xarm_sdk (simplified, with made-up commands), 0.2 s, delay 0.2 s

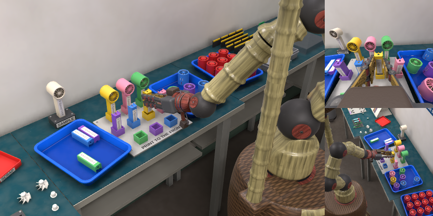R 453 294 907, 91 21 -37, 22 -98 0, 24. Base. Camera -565 781 1660, 72 -38 -58, -47 -88 -1
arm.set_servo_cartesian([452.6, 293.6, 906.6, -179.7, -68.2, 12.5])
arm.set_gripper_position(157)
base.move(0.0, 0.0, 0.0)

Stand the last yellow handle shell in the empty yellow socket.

arm.set_servo_cartesian([452.9, 292.9, 903.3, -179.8, -68.0, 12.6])
arm.set_gripper_position(128)
base.move(0.1, -0.1, 0.0)
